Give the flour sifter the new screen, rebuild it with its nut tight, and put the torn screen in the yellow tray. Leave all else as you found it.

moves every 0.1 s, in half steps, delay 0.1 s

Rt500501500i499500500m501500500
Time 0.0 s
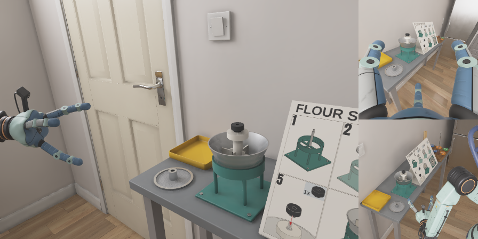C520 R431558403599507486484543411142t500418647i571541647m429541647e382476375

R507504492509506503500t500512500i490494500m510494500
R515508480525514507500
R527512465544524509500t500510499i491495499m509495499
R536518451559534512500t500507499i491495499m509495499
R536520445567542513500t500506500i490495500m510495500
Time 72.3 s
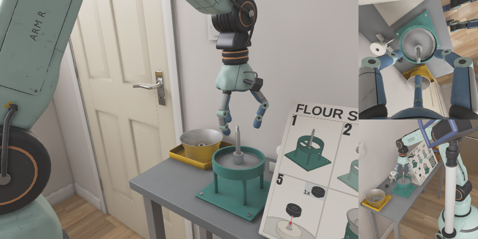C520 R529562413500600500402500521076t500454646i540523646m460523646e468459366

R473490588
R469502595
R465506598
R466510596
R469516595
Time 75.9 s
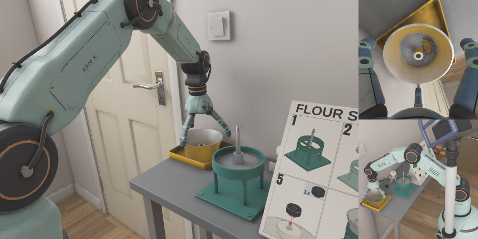C520 R510599472500600500402500521142t500407640i580546640m420546640e475492406

R501512498t500502501i498499501m502499501
Rt500505503i494497503m505497502
R500500500t500496499i503502499m495503498
Rt500498499i504502498m495503498
Ri504502498
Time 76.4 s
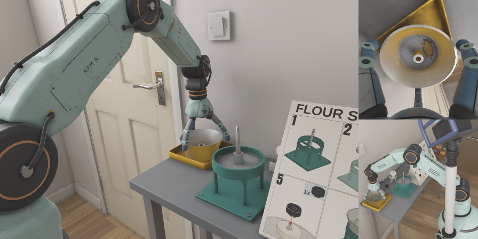C520 R510601472500600500402500521142t500408641i578545642m422545642e475493406

Rt500507504i497498503m504498503
Ri496498503
Ri495497503m505497503
Ri494497503m505497503
Rt500501501m505497502
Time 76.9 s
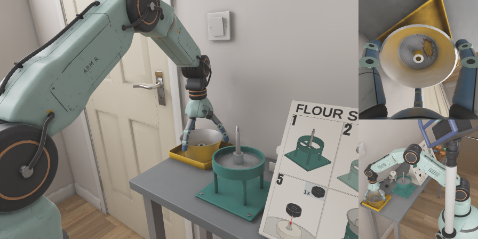C520 R510601472500600500402500521142t500415645i574543644m426543645e475493406

Rt500502501i497498502
Rt500503502i502501500m499500500
Rt500503501i502501499
Rt500504501i493496503m511494504
Rt500510503i485491505m519489506
R500498500t500514504i480489506m523487506
R500482500t500514504
R500464500
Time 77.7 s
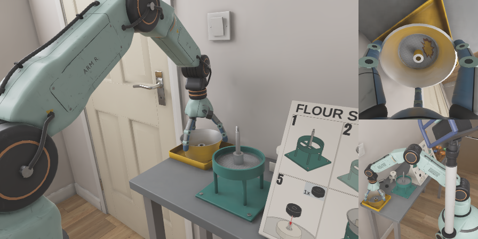C520 R510600472500600500402500521142t500418646i572540646m430540646e475492406

R500452500m520489506
R501446498
R502430494
R503414486
R508404471m520487506
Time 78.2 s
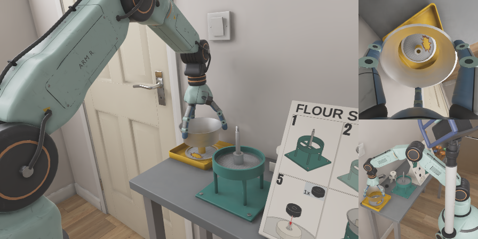C520 R510585471500600500402500521142t500419646i572541646m430541646e472484400

R513404456
R519414441
R523424430
R529434419
R529444413i484490506m520488506
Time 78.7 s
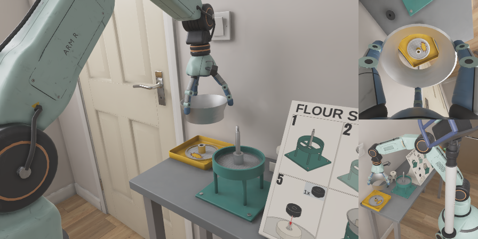C520 R515561456500600500402500521142t500419646i571541646m429540646e469469385

R531456407
R531466405
R533474401
R533482399m518487505
R534490397
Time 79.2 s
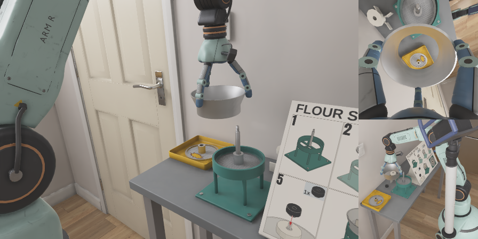C520 R524551429500600501402500521142t500418646i572540646m430540646e466460368

R532502403
R525526428
R515548459
R506564483
R501568496
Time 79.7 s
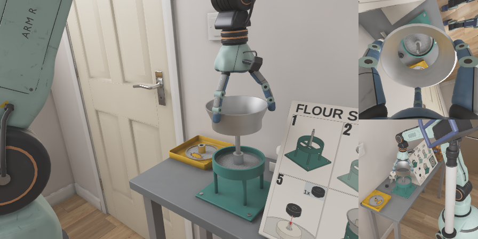C520 R530558410500600500402500521142t500418646i572540646m430539646e467458363

R500558500
R500542500
R500522500
hold
Rt501515504i484490505
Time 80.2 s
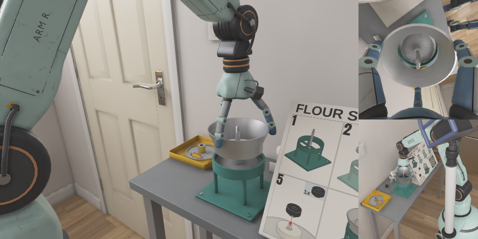C520 R530570410500600500402500521142t500418646i572540646m430539646e471461366

hold
hold
R500506500506500496500
R498512499509500493500
R498514499510500491500
R499514497510500491500
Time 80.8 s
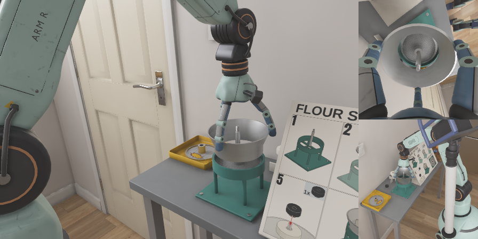C520 R530572410504600504402503521142t500418646i572540646m430539646e469460365

R499512497m517487505
R498510499
R498508499
R495504496
R494502494
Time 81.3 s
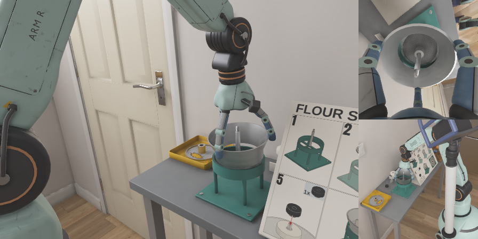C520 R530575410507599508402505521142t500418646i572540646m429539646e469459364

R496502494
R499504497
R502508501497500503500t501516505i486490505m517487505
R503512503494500506500
R504514506492500506500
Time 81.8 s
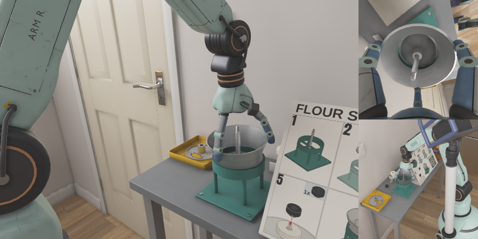C520 R529576409505600506402504521142t500418646i572540646m429539646e471461365

R504512506492500506500
R504510506494500506500
R505506504496500505500
R502504501
hold
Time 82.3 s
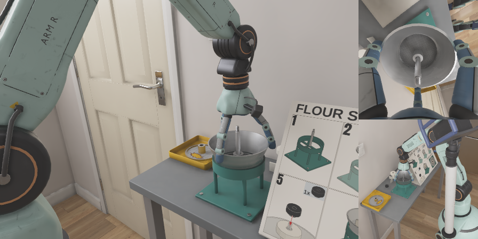C520 R530579410500600500402500521142t500418646i572540646m429539646e474464369

R500502500
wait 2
R500500500t501508503i493495503m508494503
R500498500t500501500i500500501m500500501
Rt500498499i502501500m498501500
Rt500496498i503502498m497501499
R500498500t500491495i507504495m492505495
R500494500t500492495i506505495m492506494
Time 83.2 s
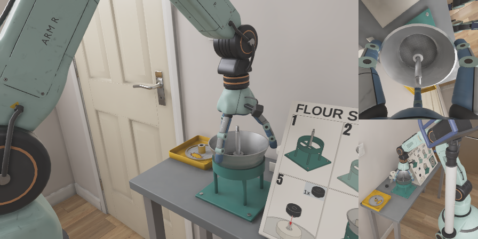C520 R530579410500600500402500521142t500412643i576542644m425542644e474464369

R500480500t500496497i503503497m495504496
R500466500t500499500m499501499
R500464500t500501501
R500470500m501500501
R500482500
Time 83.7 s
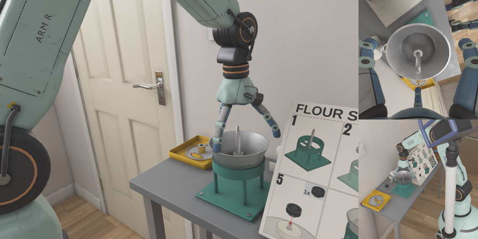C520 R530571410500600500402500521142t500409641i579545641m420545641e471461366

hold
hold
hold
R500478500t500512505i491495506m512493505
R502456501
R513448507t500510504i491495505
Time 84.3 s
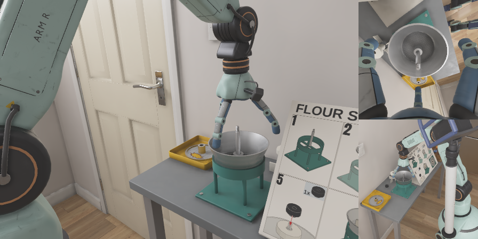C520 R530567410500600500402500521142t500415644i576543644m426542644e469460365

R531452513i491495502m510494502
R559470525t500503501i488494501m512493501
R583492536t500504500i490495500m511494500
R592510541t500507500i491495500m510495500
R590522540t500510500i491495500m510495500
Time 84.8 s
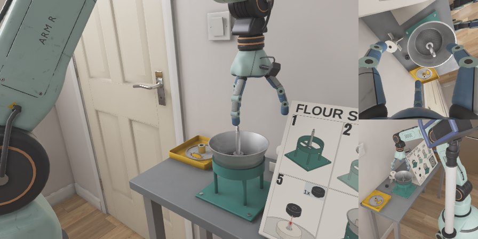C520 R545559417500600500402500521123t500425647i559534647m443533647e480468371

R584536538t500510500i491495500m510494500
R577548534t500509500i491495500m510494500
R560560528t500508500i491495500m510494500
R542566519t500508500i491495500m510494500
R522554510t500509500i490494500m504497500
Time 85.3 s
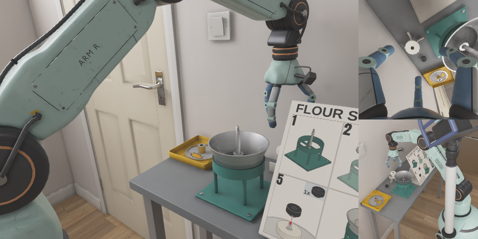C520 R565572425499600500402499521092t500440647i546527647m458524647e496487380

R509538503t500510500i490494500m504497500
R502518501t500510500i496498500m504498500
R500506500t500509500i496498500
Rt500500499i497498499
Rt500504499i491495498m508495498
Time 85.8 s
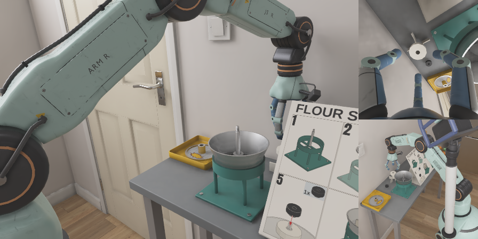C520 R567578426500600500402500521070t500454647i536521647m465520647e497489381

Rt500502499i498499499m502499499
Rt500508499i493496498m507496498
Rt500504501i504502501m496502501
Rt500503501
R500502500m495503501
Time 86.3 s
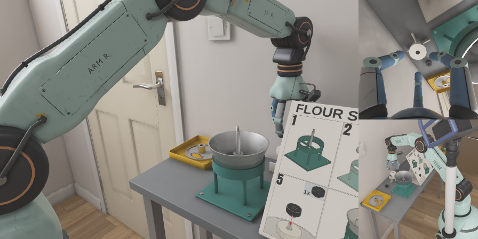C520 R567578426500600500402500521060t500459646i532518646m468518646e497489381

R500516500
R502532501
R503546499
R503550499
R502544501
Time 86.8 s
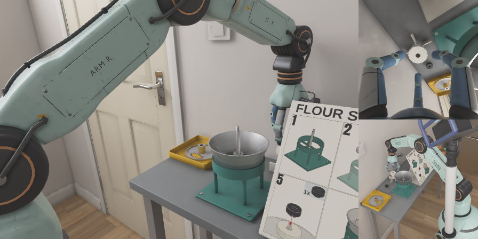C520 R567586426500600500402500521065t500460647i535520647m465520647e499493382

R500536500
R500526500
R500522500
hold
R500504500
